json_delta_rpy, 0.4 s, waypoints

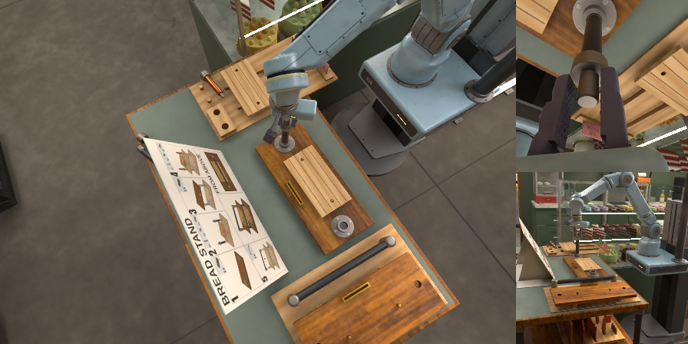R 591 22 170, 0 0 -100, 78 -62 0, 24. Base. Camera 799 329 853, -11 -30 -95, -87 49 -5

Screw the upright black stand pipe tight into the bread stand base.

{"arm": {"position": {"x": 1.9, "y": 10.2, "z": 0.2}, "rotation": {"roll": -0.4, "pitch": 0.1, "yaw": 53.9}}, "base": {"forward": -0.1, "left": 0.0, "turn_left": 0.0}}
